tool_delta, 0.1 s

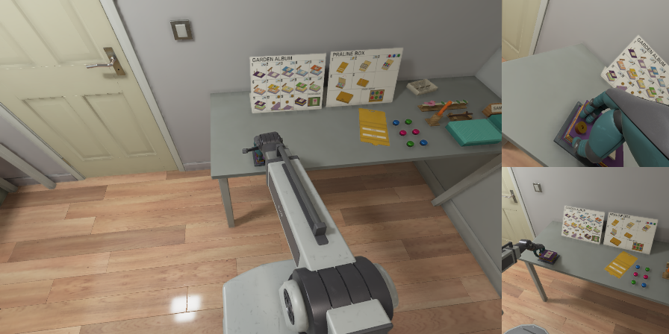R 37 806 635, 1 100 -1, -14 1 99, 35, tips 15 22 122, 24 72 123, 6 72 123, -9 31 78, -19 32 71. Base. Camera 864, 0 82 57, 100 0 0

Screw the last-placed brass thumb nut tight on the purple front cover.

R499501499499500453501t500500500i500499500m500501500r500500499l500500501 B500500500
